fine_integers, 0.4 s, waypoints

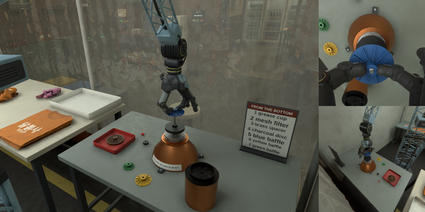R 488 -538 251, 1 0 -100, 69 -72 1, 16, tips 0 -21 157, 30 94 176, 0 18 159, -30 95 177. Camera -402 -689 693, 88 22 -42, 22 -97 -3
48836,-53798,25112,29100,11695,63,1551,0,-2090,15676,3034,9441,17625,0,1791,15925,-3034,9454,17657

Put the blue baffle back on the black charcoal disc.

48789,-53775,24131,29094,11693,61,103,0,-776,14958,3034,9416,17634,0,-616,14513,-3034,9527,17613
